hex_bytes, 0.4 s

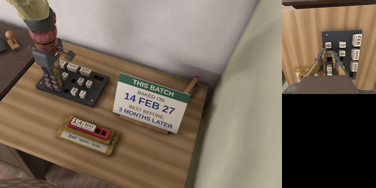R -244 737 599, 0 100 -2, 33 1 95, 19. Camera 785, 7 79 61, 100 -8 0

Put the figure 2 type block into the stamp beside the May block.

7FF8076E6800800800FF3
